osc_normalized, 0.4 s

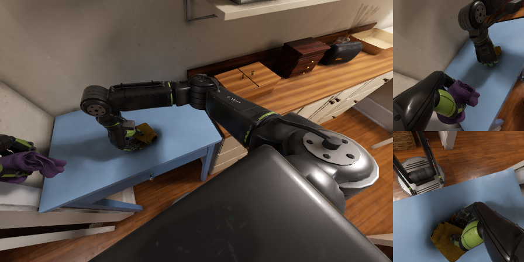R 432 25 171, 24 -50 -83, -37 74 -56, 30, tips 15 24 124, 21 69 125, 4 69 125, -13 68 122, -28 68 110. L 403 267 310, 0 0 -100, -84 55 0, 15, tips 15 -28 124, 21 -58 126, 4 -59 125, -12 -53 122, -28 -54 109. Base. Camera 81 -36 641, 46 -29 -84, -53 -85 0

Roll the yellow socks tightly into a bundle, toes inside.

[0.041, -0.080, 0.178, 0.520, 0.261, 0.001, 0.40, 0.000, 0.007, 0.000, 0.000, -0.007, -0.001, 0.000, 0.000, 0.000, 0.000, 0.000, 0.000, 0.000, 0.000, 0.000, 0.000, 0.002, -0.001, 0.000, 0.000, 0.000, 0.75, 0.000, 0.000, 0.000, 0.000, 0.000, 0.000, 0.000, 0.000, 0.000, 0.000, 0.000, 0.000, 0.000, 0.000, 0.000, 0.000, 0.000, 0.000]
